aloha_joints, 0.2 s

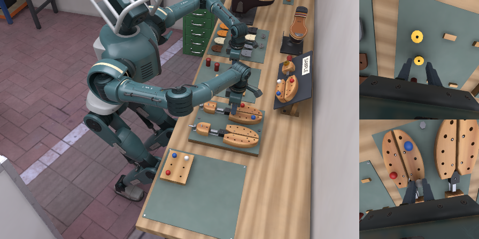R joints 102 13 -102 78 -77 83 -120, 505 -23 75, 0 0 -100, 5 -100 0, 18. L joints 98 64 -101 108 92 -85 47, 433 307 42, 0 0 -100, 5 -100 0, 37. Torso joints 263. Base. Camera 605 -991 1058, -23 63 -74, 94 33 -1
[1.713, 1.119, -1.760, 1.889, 1.608, -1.489, 0.814, 0.33, 1.777, 0.224, -1.785, 1.355, -1.338, 1.454, -2.095, 0.16, 0.263, 0.000, 0.000, 0.000]

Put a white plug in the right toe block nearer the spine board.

[1.713, 1.119, -1.760, 1.889, 1.608, -1.489, 0.815, 0.33, 1.766, 0.223, -1.791, 1.354, -1.347, 1.444, -2.096, 0.00, 0.263, 0.000, 0.000, 0.000]
